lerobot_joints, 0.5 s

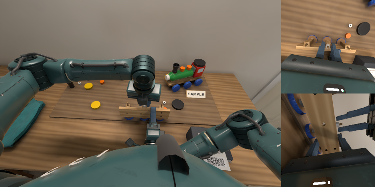R joints 59 5 -129 102 -34 -110 29, 403 16 61, 99 11 1, -1 0 100, 59. L joints 73 27 -84 112 64 -92 83, 420 54 110, 20 -1 -98, 0 -100 1, 21. Torso joints 404. Base. Head 10 49. Camera 106 14 529, 65 12 -75, 18 -98 0
{"right_j1.pos": 59.3, "right_j2.pos": 5.3, "right_j3.pos": -128.9, "right_j4.pos": 102.1, "right_j5.pos": -33.7, "right_j6.pos": -110.0, "right_j7.pos": 29.2, "right_grip.pos": 54, "left_j1.pos": 73.4, "left_j2.pos": 26.7, "left_j3.pos": -84.2, "left_j4.pos": 111.5, "left_j5.pos": 63.9, "left_j6.pos": -92.0, "left_j7.pos": 83.2, "left_grip.pos": 19, "t1.pos": 403.7, "forward.pos": 0.0, "left.pos": 0.0, "turn_left.pos": 0.0, "pan.pos": 10.2, "tilt.pos": 48.7}

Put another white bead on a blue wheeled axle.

{"right_j1.pos": 59.3, "right_j2.pos": 5.3, "right_j3.pos": -128.9, "right_j4.pos": 102.1, "right_j5.pos": -33.7, "right_j6.pos": -110.1, "right_j7.pos": 29.2, "right_grip.pos": 45, "left_j1.pos": 74.7, "left_j2.pos": 18.1, "left_j3.pos": -82.2, "left_j4.pos": 96.2, "left_j5.pos": 68.8, "left_j6.pos": -92.2, "left_j7.pos": 76.3, "left_grip.pos": 19, "t1.pos": 403.7, "forward.pos": -0.1, "left.pos": 0.3, "turn_left.pos": 0.0, "pan.pos": 10.1, "tilt.pos": 48.7}
